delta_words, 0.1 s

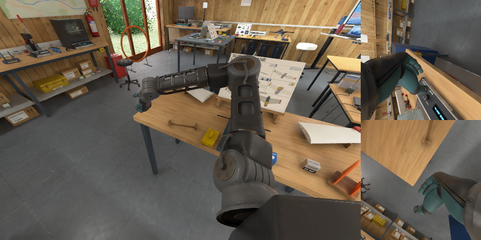R -240 410 643, -78 21 58, 27 96 1, 42, tips 15 19 124, 21 76 125, 4 76 125, -12 76 122. L -366 461 -321, -35 79 -50, 67 -16 -72, 41, tips 15 -20 124, 21 -76 125, 4 -76 125, -12 -77 122. Base. Head -85 41. Camera 623, 0 65 76, 100 0 0

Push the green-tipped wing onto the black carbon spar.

R right 49 down 11 away 34 tipnear 2 cw 8 tipleft 1 close 1t500500500i500499500m500500500r500500500 L left 1 down 2 away 8 tipnear 8 cw 11 open 2t500502500i500499500m500501500r500500500 B500500500
